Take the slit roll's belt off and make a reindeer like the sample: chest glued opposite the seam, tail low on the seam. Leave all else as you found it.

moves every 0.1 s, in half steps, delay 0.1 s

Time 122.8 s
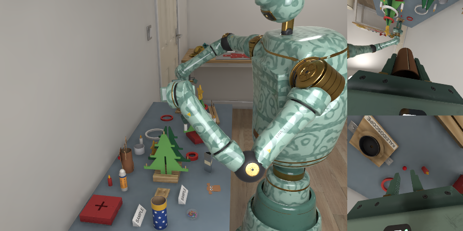C524 R506666655500600500577500437028e568574654 L497592510491531595400500491045e550624437

hold
R495532497
R491564495e457514484
R492570497e453518480
R494554501
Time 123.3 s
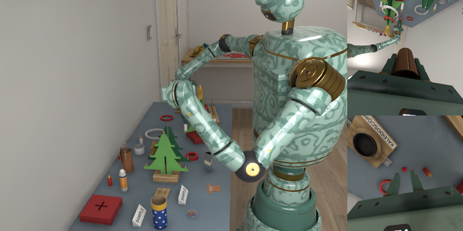C524 R505675654501600500577499436028e561577651 L497592510491531595400500491045e550624437

R502536500
R502522498
hold
hold
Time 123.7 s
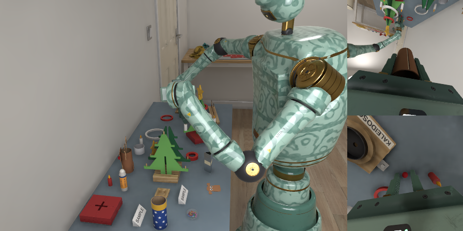C524 R504682654500600500577500436028e559579650 L497592510491531595400500491045e550624437

hold
R504498501
R506494503500500500497
hold
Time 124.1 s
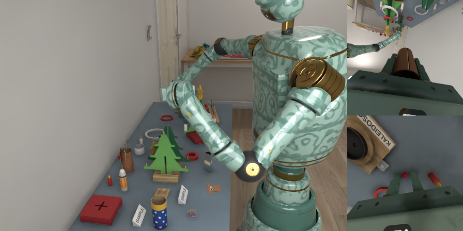C524 R505682655500600500577500436028e559579650 L497592510491531595400500491045e550624437

R502496502500500500497
R500498500
R500498500500500500497
hold
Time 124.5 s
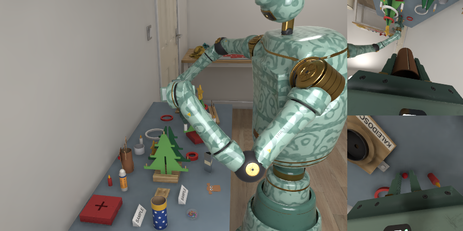C524 R505681655500600500577500436019e560579650 L497592510491531595400500491045e550624437

R502498500500500500497
hold
R500500500500500500497
hold
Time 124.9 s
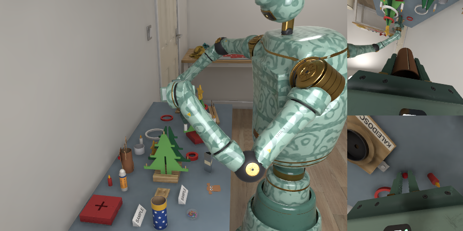C524 R505681655500600500577500436015e560579650 L497592510491531595400500491045e550624437

R500500500500500500497
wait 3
R500474500
R500448500
R500428500
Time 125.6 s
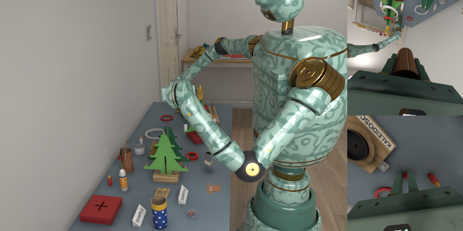C524 R505678655500600500577500436014e562577652 L497592510491531595400500491045e550624437

R502420500
R500416500
R500422500
R500450498
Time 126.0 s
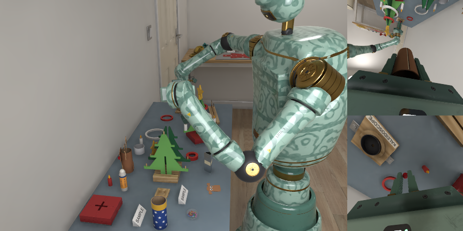C524 R505661655500600500577500437014e570573655 L497592510491531595400500491045e550624437

hold
R500498500
hold
B500500501
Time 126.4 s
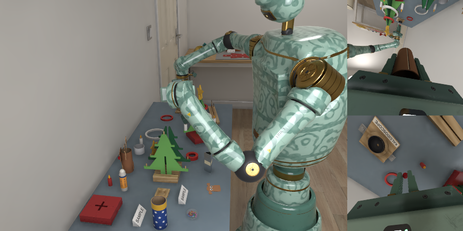C524 R505657655500600500577500437014e571572655 L497592510491531595400500491045e550624437

B501502508
B503506520
B506511535
B508515549
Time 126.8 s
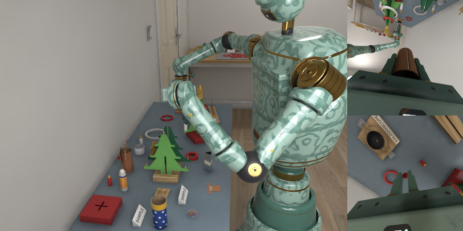C524 R501657652500600500579500439014e567572653 L497592506489531594401500488045e552624435

B509519560
B509522569
B510523573
B510523575
